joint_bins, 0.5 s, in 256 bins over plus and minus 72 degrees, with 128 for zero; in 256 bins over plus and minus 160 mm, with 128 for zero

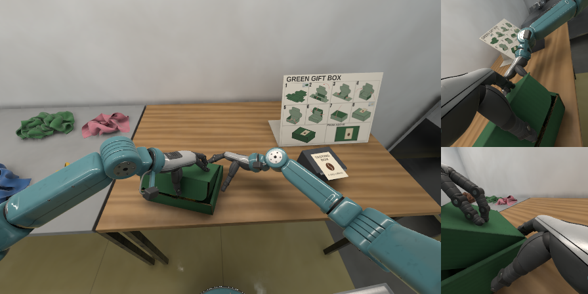R joints 33 25 -37 80 90 -47 -2, 498 -45 832, -29 76 -59, 92 39 5, 96, tips 16 -12 123, 21 108 123, 4 106 126. L joints 56 36 -63 113 57 -57 15, 445 28 908, -4 -19 -98, -59 80 -13, 94, tips 16 9 124, 21 -100 126, 4 -101 125. Torso joints 305. Base. Head -8 47. Camera 148 -12 1360, 67 -10 -73, -15 -99 0

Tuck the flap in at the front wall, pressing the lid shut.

128 128 128 128 128 128 128 255 128 127 128 129 127 128 128 128 128 128 128 128 128 128 128 128 210 128 127 129 128 128 129 128 128 128 128 128 128 128 128 128
